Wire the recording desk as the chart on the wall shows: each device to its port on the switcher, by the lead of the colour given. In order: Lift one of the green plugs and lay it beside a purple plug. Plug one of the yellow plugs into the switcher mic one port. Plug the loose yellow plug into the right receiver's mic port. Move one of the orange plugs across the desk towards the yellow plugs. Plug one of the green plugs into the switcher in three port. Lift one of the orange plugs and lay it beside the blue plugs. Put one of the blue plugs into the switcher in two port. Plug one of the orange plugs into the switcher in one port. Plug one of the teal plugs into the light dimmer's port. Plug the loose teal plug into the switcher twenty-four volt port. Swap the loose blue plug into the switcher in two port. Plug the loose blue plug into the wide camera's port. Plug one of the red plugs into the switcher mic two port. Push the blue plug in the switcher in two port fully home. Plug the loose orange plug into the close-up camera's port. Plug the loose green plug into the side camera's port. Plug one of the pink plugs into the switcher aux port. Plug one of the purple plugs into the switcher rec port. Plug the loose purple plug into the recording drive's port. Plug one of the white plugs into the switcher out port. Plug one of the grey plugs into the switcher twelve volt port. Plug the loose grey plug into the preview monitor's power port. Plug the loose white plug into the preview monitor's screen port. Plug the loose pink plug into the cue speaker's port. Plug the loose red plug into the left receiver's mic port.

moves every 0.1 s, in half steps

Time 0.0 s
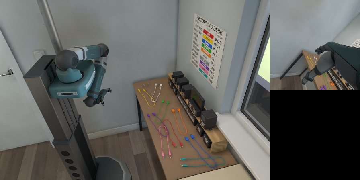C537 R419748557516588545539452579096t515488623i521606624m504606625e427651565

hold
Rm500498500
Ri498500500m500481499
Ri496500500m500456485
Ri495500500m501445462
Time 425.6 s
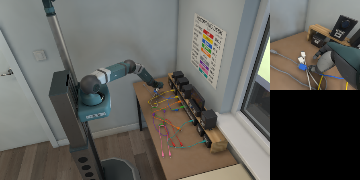C537 R525792631484591538592500538017t515524625i515569625m506543574e471679552

R482522516500496500500
R477526519500494500500t500493500
R479524518
R485524513500496500500
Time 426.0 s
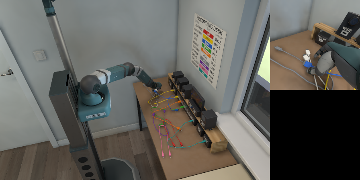C537 R521797635483591537591500541030t515515624i515578625m506543574e469686553

R490522508
R495518505
R498516502
hold
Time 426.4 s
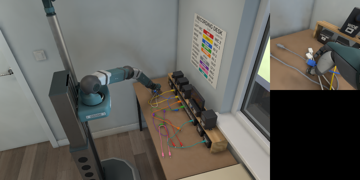C537 R520801636483591536591500542031t515515625i515578625m506543574e467692552

hold
hold
Rt500506500i500495500
hold
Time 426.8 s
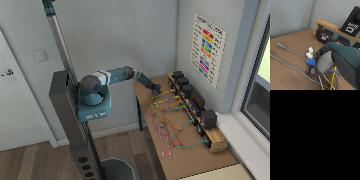C537 R520801636483591537591500542029t515516625i515577625m506543574e467692552

Rt500506500i500495500
Rt500505500i500495500
Rt500505500i500495500
Rt500505500i500495500
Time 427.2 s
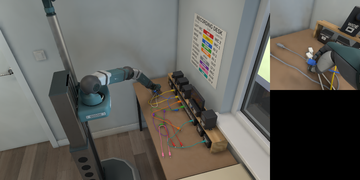C537 R520801636483591537591500542018t516524625i515570625m506543574e467692552

Rt500505500i500495500
Rt500505500i500495500
Rt500505500i500495500
Rt499505500i500495500
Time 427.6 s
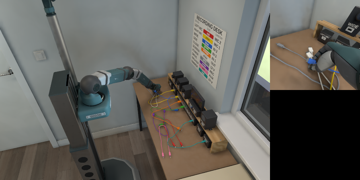C537 R520801636483591537591500542010t516529625i515565626m506543574e467692552

Rt499501500i500495500
Rt500506498i501494498
Rt501514496i502487496m500500497
Rt502522493i503481493
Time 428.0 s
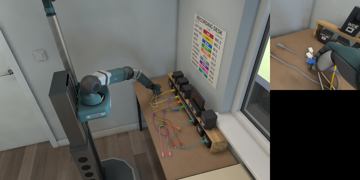C537 R520801636483591537591500542007t515531625i516562625m506544573e467692552

Ri503481493m500500497
Rm500500497
Rm500500497
Rm500500497
Rm500500497
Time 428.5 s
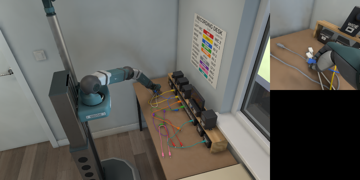C537 R520801636483591537591500542007t516532625i516562625m506544568e467692552

hold
Rm500500497
R501488496
R504466493500502500500m500500497
R511446480500504500500
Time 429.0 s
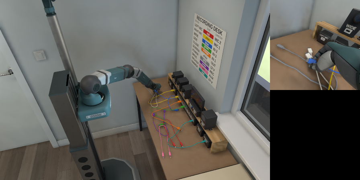C537 R520798635483591537591500542007t516532625i516562625m507544565e468687553

R518440457500506500500
R526440442500508500500m500501499
R527440438500510500500
R527440438500510502500
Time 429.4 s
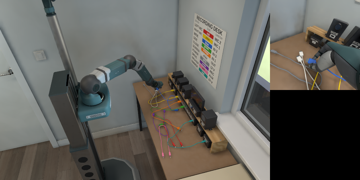C537 R525786625486591538593499536007t516532625i516562625m507545563e473668552

R529440437498510502500
R529440435498510502500
R529440437500510500500
R529438437500512500500
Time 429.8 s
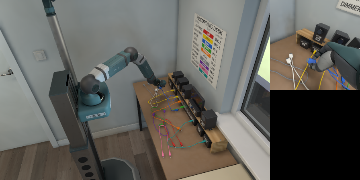C537 R531773612489591539596499529007t516532625i516562625m507545563e477652547

R529438437500512502500
R528436439498510501500
R528434441496508501500
R528428443496508501500
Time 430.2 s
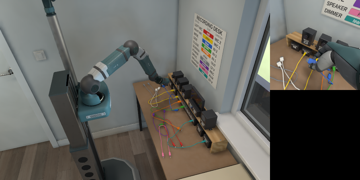C537 R537759599491592539598500522007t516532625i516562625m507545563e479638539

R527420447494506501500
R523414452492502500500
R522408460489500502500
R520402466489498504500
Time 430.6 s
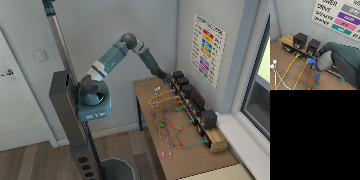C537 R542742589492593535598501519007t515532625i516562625m507545563e477622531

R516398473487494503500
R515394479485492503500
R514392483485490505500
R516392485485490505500
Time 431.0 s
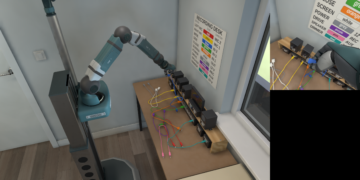C537 R545720584488596525597505524007t515532625i516562625m507545563e470609523

R514392483485490505500
R514392483485490505500
R514392483485490505500
R514392485487488505500
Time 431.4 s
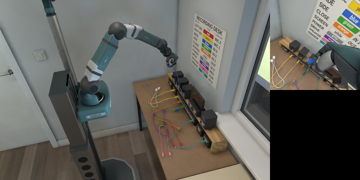C537 R547697580484598514595511530007t515532624i516562625m507545563e464602517

R514394485487488505500
R514394483486488507500
R514392483486488507500
R514394483488488507500
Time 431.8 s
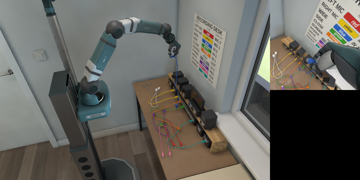C537 R550674576479598503591518536007t515532624i516562625m507545563e462599514

R514394483488488506500
R514396483488488506500
R512394482488488507500
R512400484488488507500
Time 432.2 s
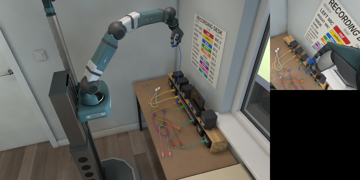C537 R552652572475597492587525542007t515532624i516562625m507545563e466601515

R514408485490490508500
R511426488492492506500
R508446492495494505500
R503468495495496503500
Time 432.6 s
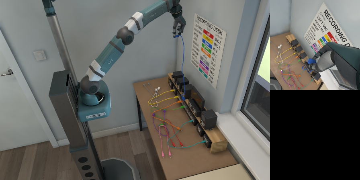C537 R554635569472595485583531546007t515532624i516562625m507545563e476613520

R501488496
hold
hold
hold
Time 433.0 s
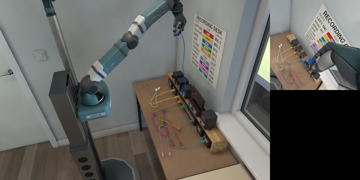C537 R555633568472595484582532546007t515532624i516562625m507545563e480620522

hold
hold
hold
hold
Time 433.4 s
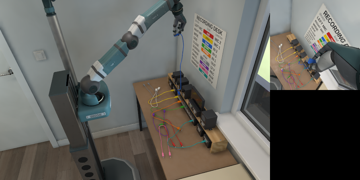C537 R555634569472595484582532546007t515532624i516562625m507545563e480620522

hold
hold
hold
hold
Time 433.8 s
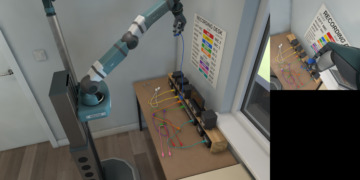C537 R555634569472595484582532546007t515532624i516562625m507545563e480620522

hold
hold
hold
hold
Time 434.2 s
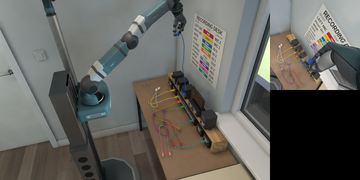C537 R555634569472595484582532546007t515532624i516562625m507545563e480620522

hold
hold
hold
hold
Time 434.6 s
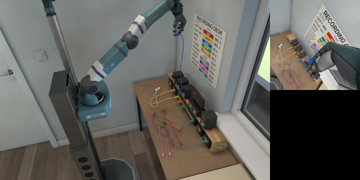C537 R555634569472595484582532546007t515532624i516562625m507545563e480620522

hold
hold
hold
hold
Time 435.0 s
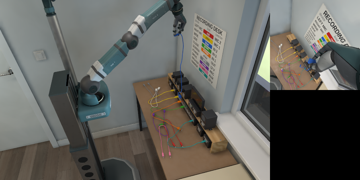C537 R555634569472595484582532546007t515532624i516562625m507545563e480620522

hold
hold
hold
hold
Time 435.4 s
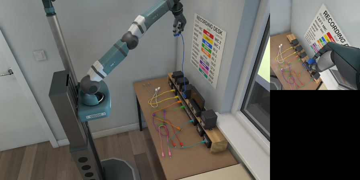C537 R555634569472595484582532546007t515532624i516562625m507545563e480620522

hold
hold
hold
hold
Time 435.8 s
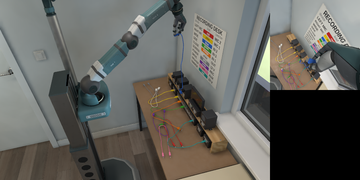C537 R555634569472595484582532546007t515532624i516562625m507545563e480620522

hold
hold
hold
hold
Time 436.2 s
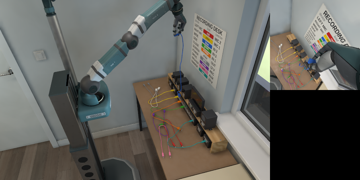C537 R555634569472595484582532546007t515532624i516562625m507545563e480620522

hold
hold
hold
hold
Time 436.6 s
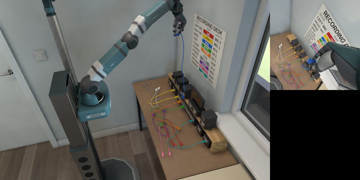C537 R555634569472595484582532546007t515532624i516562625m507545563e480620522

hold
hold
hold
hold
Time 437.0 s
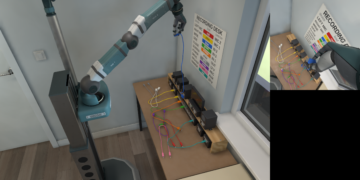C537 R555634569472595484582532546007t515532624i516562625m507545563e480620522

hold
hold
hold
hold
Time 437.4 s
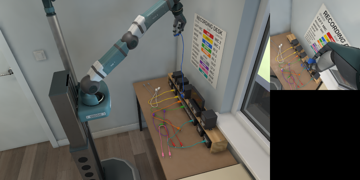C537 R555634569472595484582532546007t515532624i516562625m507545563e480620522

hold
hold
hold
hold
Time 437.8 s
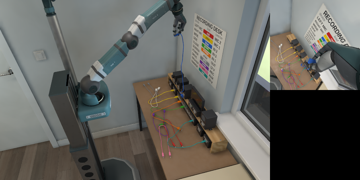C537 R555634569472595484582532546007t515532624i516562625m507545563e480620522

R496510489496488501500
R493522478489478502500
R488528471489472504500
R487532466487470503500
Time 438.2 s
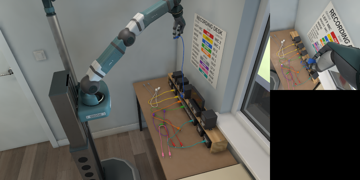C537 R553637564473593475575537555007t515532624i516562625m507545563e476612519

R487534466487468505500
R487534466488468506500
R487534466488468506500
R488534464488468506500
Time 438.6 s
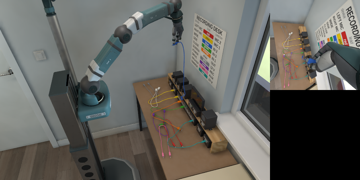C537 R551645557477589461559545567007t515532624i516562625m507545563e472607515

R488534464490466506500
R488534464490466506500
R486534464490468506500
R486534464492468508500
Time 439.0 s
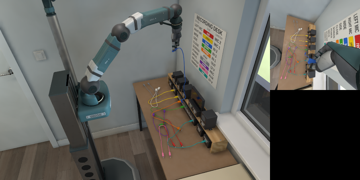C537 R548652549484585450539552576007t515532624i516562625m507545563e469603512

R485534466492466508500
R485536466492466508500
R486534464494468509500
R488532464494470509500
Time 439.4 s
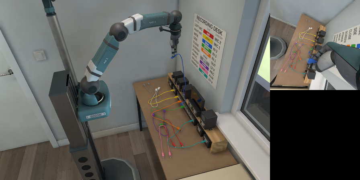C537 R545659541493581442517558580007t515532624i516562625m507545563e467601510

R490526471496474507500
R492520480497482505500
R494510490500490502500
hold
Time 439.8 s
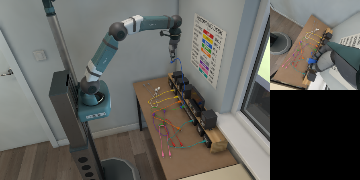C537 R544664536498580440503560580007t515532624i516562625m507545563e467600508

R500498500500500500500
hold
hold
hold
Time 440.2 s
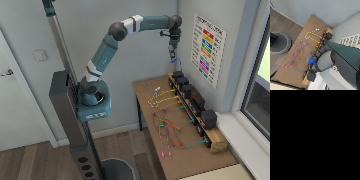C537 R544664536498580440503560580007t515532624i516562625m507545563e467600508

hold
hold
R489520502500498500500
R478538507500496500500
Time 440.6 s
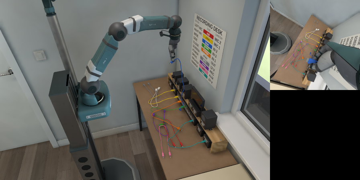C537 R543665537498580440503560580007t515532624i516562625m507545563e466599508

R467548511500494500500
R460550513500494500500
R449550517500492500500
R438546521500490500500
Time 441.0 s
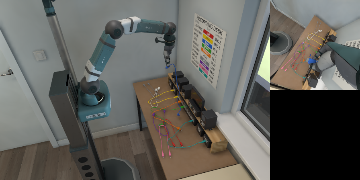C537 R535676539501580440499560580007t515532624i516562625m507545563e461596509

R429542523500488500500
R425542524500486500500
R426542526500486500500
R426544526500486500500
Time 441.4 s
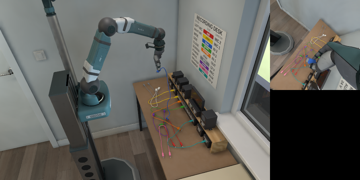C537 R520685545507580440491560579007t515532624i516562625m507545563e453592509

R428548527500484500500t503520493
R428552527500484500500
R430558527500484500500
R432566527500482500500
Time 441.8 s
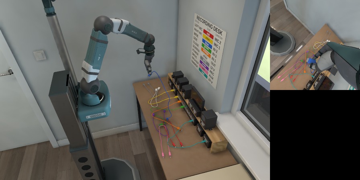C537 R505696550514580442482560578007t516532624i516562625m507545563e448591511

R436574528500482500500
R440578529500484500500
R442582528500484500500
R446584529502488499500
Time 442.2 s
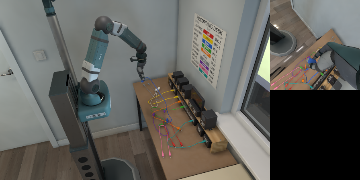C537 R492713557521580443472560575007t516532624i516562625m507545563e448593519

R452580530505502495500
R461574528508516494500
R476554523510528494500
R490536516512534494500
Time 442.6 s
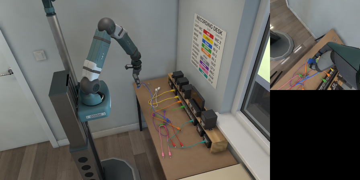C537 R484728562519582445481558579007t516532624i516563625m507545563e450598527

R499522512512536494500
R502516509513536495500
R504512509513536495500
R505510507513534497500
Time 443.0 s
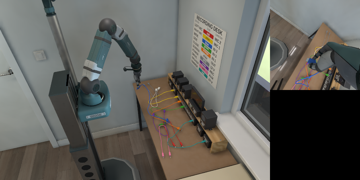C537 R484732565508586449505551586007t516532624i516562625m507545563e451599528

R504512507513534497500
R504512507513534497500t501519494i503480493
R505510505513536499500
R507510506513536499500
